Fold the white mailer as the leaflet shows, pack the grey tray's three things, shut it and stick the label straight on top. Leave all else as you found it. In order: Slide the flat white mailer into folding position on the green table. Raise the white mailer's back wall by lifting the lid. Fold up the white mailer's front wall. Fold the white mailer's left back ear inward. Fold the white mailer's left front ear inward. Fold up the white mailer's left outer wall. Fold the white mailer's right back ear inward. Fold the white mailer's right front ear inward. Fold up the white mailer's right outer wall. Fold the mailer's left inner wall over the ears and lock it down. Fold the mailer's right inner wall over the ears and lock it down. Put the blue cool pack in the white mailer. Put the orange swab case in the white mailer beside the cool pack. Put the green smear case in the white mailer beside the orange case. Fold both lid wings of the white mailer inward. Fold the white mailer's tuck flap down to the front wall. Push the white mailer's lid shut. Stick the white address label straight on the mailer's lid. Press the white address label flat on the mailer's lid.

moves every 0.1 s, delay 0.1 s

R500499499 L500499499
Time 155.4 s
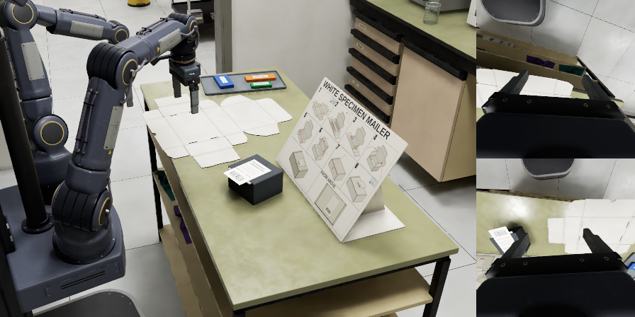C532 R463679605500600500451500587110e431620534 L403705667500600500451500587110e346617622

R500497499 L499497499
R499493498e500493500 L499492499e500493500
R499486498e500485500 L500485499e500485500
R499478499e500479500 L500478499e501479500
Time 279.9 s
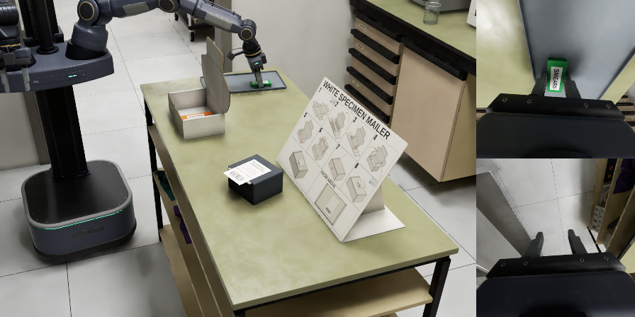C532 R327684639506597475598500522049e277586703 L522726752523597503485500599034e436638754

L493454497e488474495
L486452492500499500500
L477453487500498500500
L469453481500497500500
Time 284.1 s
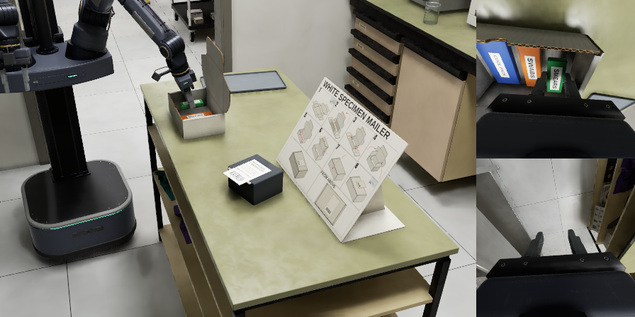C532 R326684639506597475598500522049e277586703 L458726692522597508468500595034e394617717

L499512500
L499504500
hold
hold
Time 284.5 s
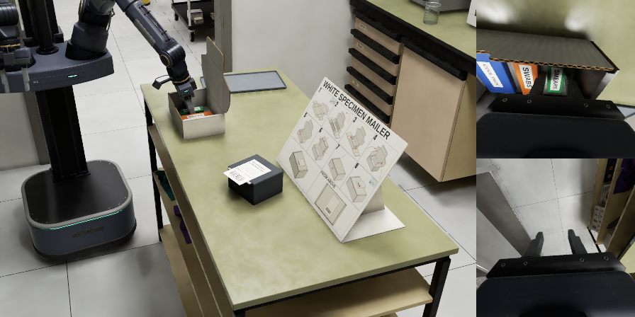C532 R326684639506597475598500522049e277586703 L458730692522597508468500595039e395619716

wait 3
L499483501
L498466500
L495457500
L494455500
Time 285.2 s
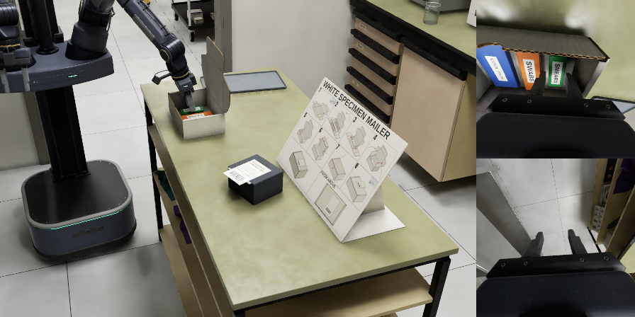C532 R326684639506597475598500522049e277586703 L457721692523597507468500595039e392612720

L494454499
L491455498500501500500
L473461492500505499500
L454468488500511499504
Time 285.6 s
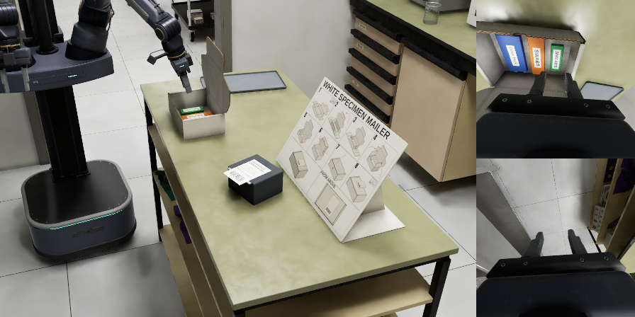C532 R326684639506597475598500522049e277586703 L454703691523597507469500595039e384602726

L444474488501514499500e461476513
L444476492501514498506
L444478496500514499500
L446481501500513499500
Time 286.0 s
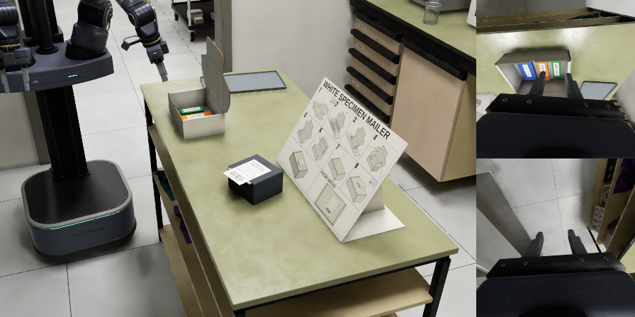C532 R326684639506597475598500522049e277586703 L431692686526596503488501599045e368591734

L446483505500514500500
L448485509500514500504
L448486513500514500500
L450489515501514500500
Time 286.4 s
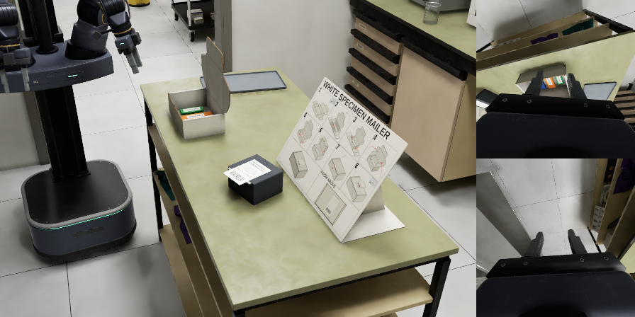C532 R326684639506597475598500522049e277586703 L408685689527596497509501600049e359583749

L452492518501514501500
L456495520501514501500
L473497514
L490499506501503500500
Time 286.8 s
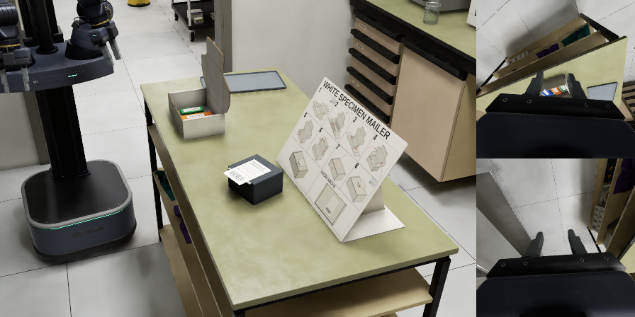C532 R326684639506597475598500522049e278586703 L389682696525596492528500596049e356579762

hold
hold
hold
B501498503
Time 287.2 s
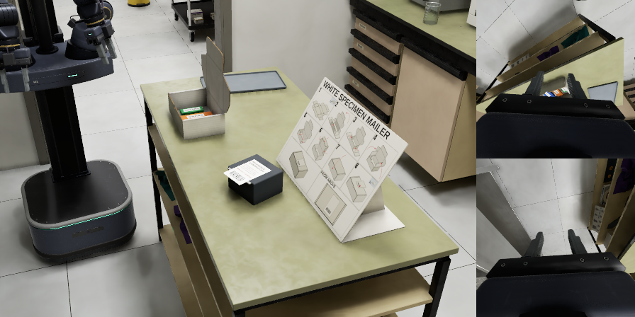C532 R326684639506597475598500522049e278586703 L389682696525597493529499596049e356580762

B503494510
L499499501 B506490518
B509487525
B512483532
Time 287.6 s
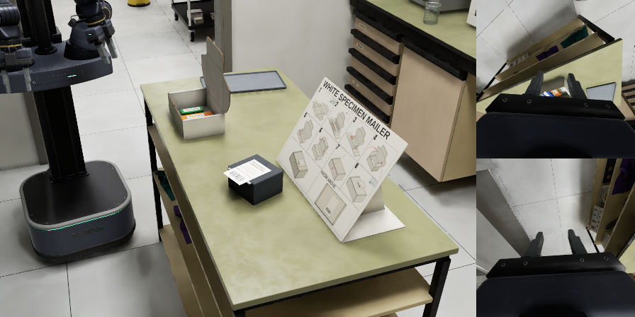C532 R329684637507597475597500525049e279586698 L389682697525597494526500597049e354579760

B514478539
B516475545
B519472552
B522469558
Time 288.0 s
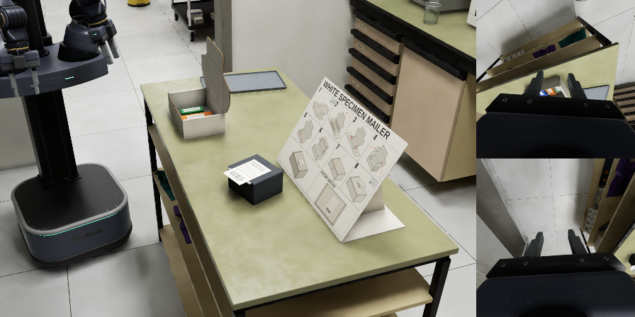C532 R339684631510597476593500537049e282586684 L392682698526597497514500599049e349579756

B523467562
B525463568
B527461573
B529459577
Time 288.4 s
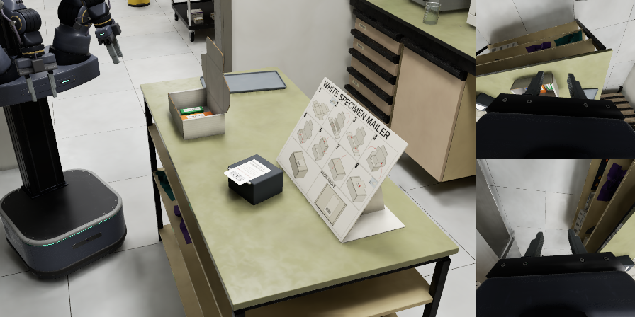C532 R357684624514597478584500554049e291586665 L396682699526597502495500600049e342579748

B530459579
B532456583
B531456583
B533454587
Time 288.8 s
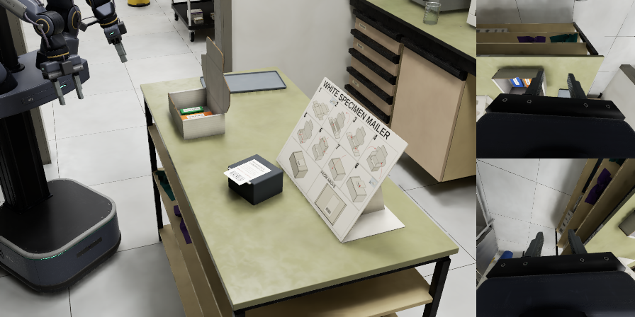C532 R380684620518597482570500572049e307586645 L401682703525597508472500596049e337580738

B534454589
B533454587
B533454587
B533454586
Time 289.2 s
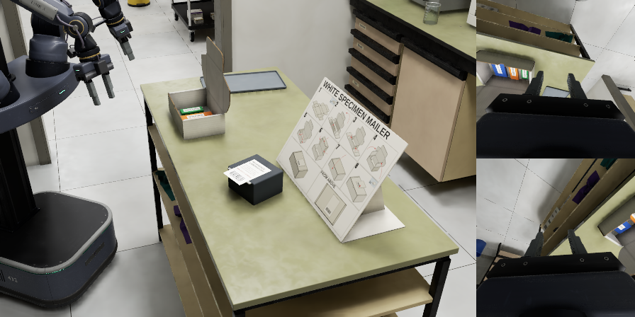C532 R405684623522597487549500587049e329586628 L405682708522597514448500586049e334580725

B532456584
B531457582
B530458580
B527461574
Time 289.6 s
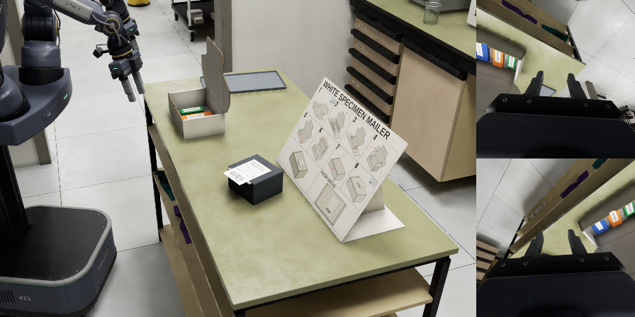C532 R428684631525597493526500596049e352586617 L407682713518597519429500570049e334579713

B526463570
B524465565
B522467560
B520470555
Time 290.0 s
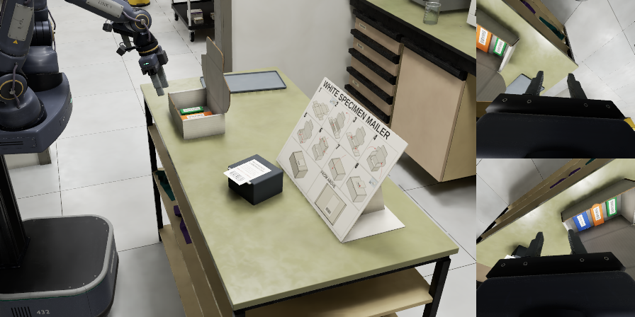C532 R445684642526597498507500600049e373586613 L408682718514597522416500555049e336579704

B518473550
B516477543
B513480536
B510484529
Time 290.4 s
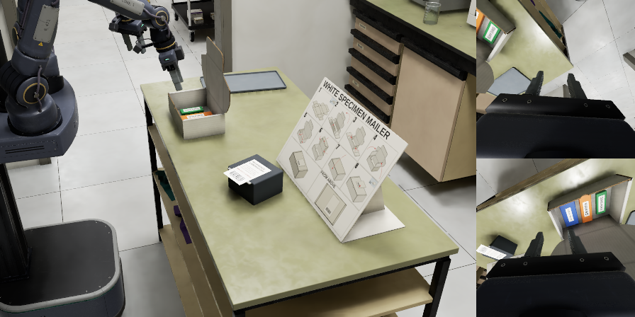C532 R456684651526597502492500600049e387586612 L408682721511597524409500542049e339579698

B508488522
B505492515
B502496507
hold
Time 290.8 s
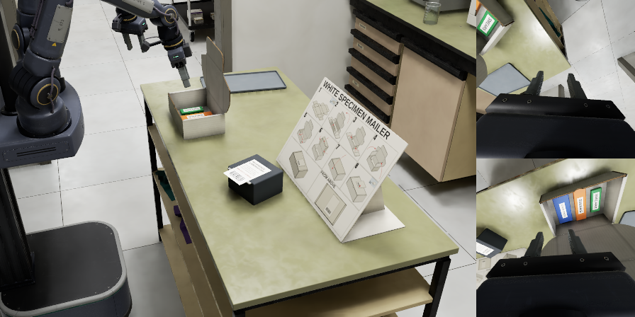C532 R460684656525597504487500599049e392586613 L408682723509597524407499537049e340579695

hold
hold
hold
hold
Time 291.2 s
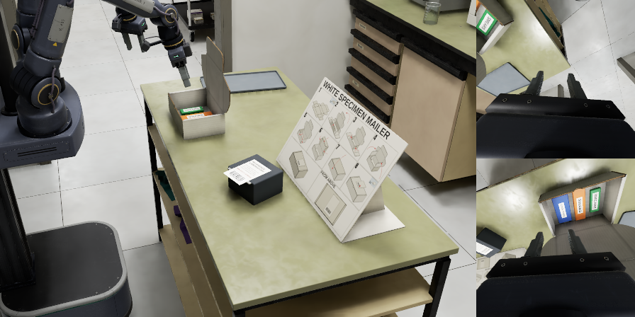C532 R459684656526597504487500599049e392586613 L408682723509597524407500537049e340579695

hold
L508497499500513500500
L518495499500526500497
L523495499499532500500
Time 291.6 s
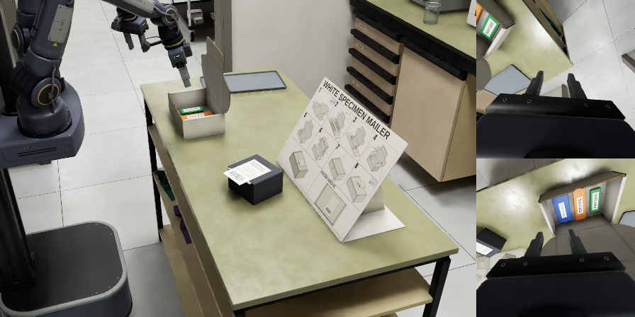C532 R459684656526597504487500599049e392586613 L412681722513597522416499553049e340579699

R500499499501498500497 L522495499499531500500
R506498495504489498497 L522494498499532499500
R513496490508478495500 L521494498499532499500
R516495487511473494500 L521495497500531500497
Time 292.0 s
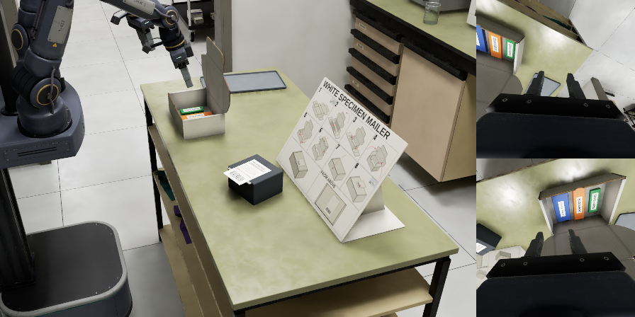C532 R462684654527595513471495596046e393586606 L421679722522597513448501585046e342580707

R516495486511472494496 L522495497500532500495
R516495487511472494500 L521495497500532500500
R515494488511471494500 L520494499499532500500
R514494487511472494500 L520495498499532500500
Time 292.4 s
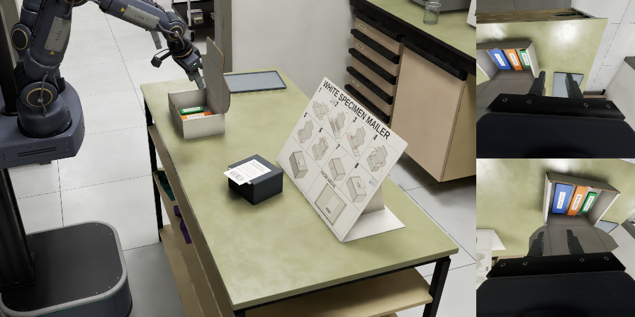C532 R469682649524589539435485575042e397590590 L430677721525597501491501600041e347583714

R514495486511471493496 L521495498499532500496
R514495486511471493500 L520495498499532499500
R514495486510472494497 L519494498499532499500
R513494486510472494500 L519494498500532500500
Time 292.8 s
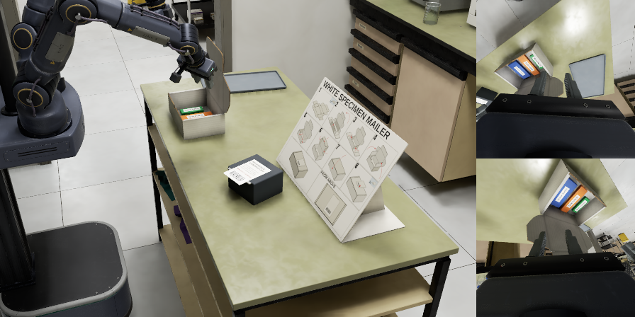C532 R475680643511580559410483540035e405598579 L439675720523597489537502593037e354587720

R512494486511472494500 L520495499500532500496
R512495485511471494500 L519495498499532500500
R512495485510472494495 L518495499499531499500
R512496487510474494500 L519496499500530499500e527519504
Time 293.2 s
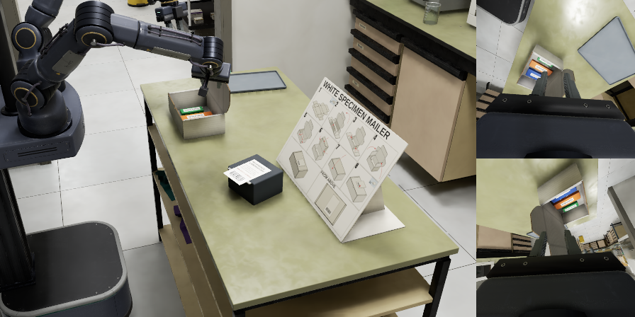C532 R481678637490569571401488498030e416612573 L448673719515597479574503567033e364593725

R513498489510476495500 L520498500500529500500e531522502
R516504496508480496500 L524503499500524500500
R519510506505486497500 L528510499499516500497
R523517515502492498500 L533517499500509499500
